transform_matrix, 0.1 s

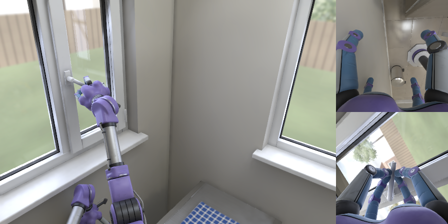R 919 67 1620, 90 44 -1, -43 87 -22, 11, tips 0 -13 174, 16 7 176, 5 17 176, -11 -6 173. L 714 86 893, 0 0 -100, 0 -100 0, 195, tips 0 110 179, 110 0 179, 0 -110 179, -110 0 179. Camera -276 -225 2080, 89 -7 -44, -6 -100 3
right matrix: 0.090 -0.431 0.898 0.919 -0.202 0.875 0.440 0.067 -0.975 -0.221 -0.008 1.620; gripper: 0.011; thumb: 0.000 -0.013 0.174; index: 0.016 0.007 0.176; middle: 0.005 0.017 0.176; ring: -0.011 -0.006 0.173
left matrix: 1.000 0.001 0.001 0.714 0.001 -1.000 -0.001 0.086 0.001 0.001 -1.000 0.893; gripper: 0.195; thumb: 0.000 0.110 0.179; index: 0.110 0.000 0.179; middle: 0.000 -0.110 0.179; ring: -0.110 0.000 0.179

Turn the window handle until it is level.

right matrix: 0.222 -0.382 0.897 0.925 -0.305 0.847 0.436 0.061 -0.926 -0.370 0.072 1.639; gripper: 0.000; thumb: 0.000 0.009 0.158; index: -0.021 0.000 0.147; middle: 0.000 -0.021 0.147; ring: 0.020 0.000 0.148
left matrix: 1.000 0.001 0.000 0.714 0.001 -1.000 0.000 0.086 0.000 0.000 -1.000 0.892
